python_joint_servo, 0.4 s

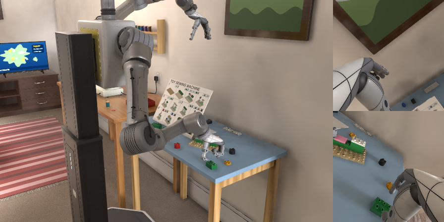R joints -25 38 -22 123 -3 -56 46, 370 -365 43, 0 0 -100, 99 -14 0, 28, tips 15 20 122, 17 81 123, 7 47 80, -11 43 71. L joints 109 51 -80 95 -99 79 -111, 622 43 555, 0 0 -100, -100 0 0, 104, tips 9 10 133, 25 -112 135, 6 -113 135, -11 -113 131. Torso joints 816. Base. Camera -511 -1299 687, 53 79 -31, 83 -56 -1
right.servo_j([-0.435, 0.658, -0.376, 2.153, -0.046, -0.969, 0.798])
right.gripper.move(0.028)
right.move_thumb(0.015, 0.020, 0.122)
right.move_index(0.017, 0.081, 0.123)
right.move_middle(0.007, 0.047, 0.080)
right.move_ring(-0.011, 0.043, 0.071)
left.servo_j([1.910, 0.889, -1.388, 1.656, -1.720, 1.385, -1.930])
left.gripper.move(0.104)
left.move_thumb(0.009, 0.010, 0.133)
left.move_index(0.025, -0.112, 0.135)
left.move_middle(0.006, -0.113, 0.135)
left.move_ring(-0.011, -0.113, 0.131)
torso.move(0.816)
base.move(0.000, 0.000, 0.000)

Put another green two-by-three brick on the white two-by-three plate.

right.servo_j([-0.436, 0.627, -0.383, 2.085, -0.071, -0.915, 0.794])
right.gripper.move(0.020)
right.move_thumb(0.016, 0.025, 0.122)
right.move_index(0.018, 0.075, 0.123)
